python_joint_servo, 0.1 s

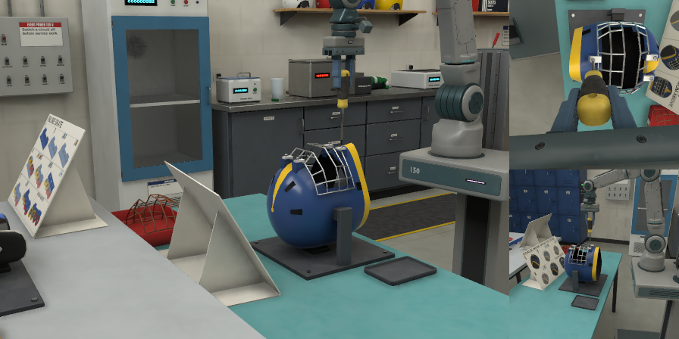R joints 6 4 -10 105 1 70 -102, 455 -112 1218, 1 0 -100, 100 -8 1, 31. Torso joints 596. Base. Camera 1641 933 1331, -63 -75 -22, -77 64 -1
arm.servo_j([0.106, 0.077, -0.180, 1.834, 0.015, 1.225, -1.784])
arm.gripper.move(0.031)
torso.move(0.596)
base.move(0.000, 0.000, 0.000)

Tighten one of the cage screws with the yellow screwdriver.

arm.servo_j([0.107, 0.076, -0.180, 1.839, 0.015, 1.221, -1.784])
arm.gripper.move(0.022)
